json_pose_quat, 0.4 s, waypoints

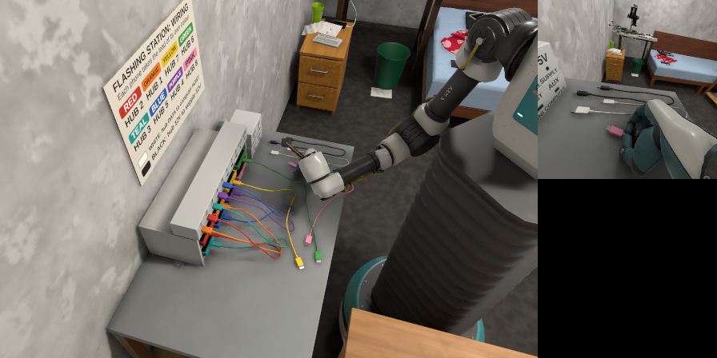R 312 -456 796, 21 -39 -90, -88 -48 0, 0, tips 17 37 106, 19 52 108, 7 44 68, -10 41 60, -21 40 54. Base. Camera 811 270 1768, -31 -57 -76, -88 47 0
{"arm": {"position": [0.312, -0.456, 0.796], "rotation": [0.116, 0.839, -0.496, 0.193], "gripper": 0.000, "thumb": [0.017, 0.037, 0.106], "index": [0.019, 0.052, 0.108], "middle": [0.007, 0.044, 0.068], "ring": [-0.010, 0.041, 0.060], "little": [-0.021, 0.040, 0.054]}, "base": [0.000, 0.000, 0.000]}

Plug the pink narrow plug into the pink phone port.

{"arm": {"position": [0.312, -0.455, 0.806], "rotation": [0.115, 0.839, -0.496, 0.192], "thumb": [0.019, 0.051, 0.098], "index": [0.022, 0.039, 0.099], "middle": [0.007, 0.045, 0.067], "ring": [-0.010, 0.042, 0.060], "little": [-0.021, 0.041, 0.053]}}
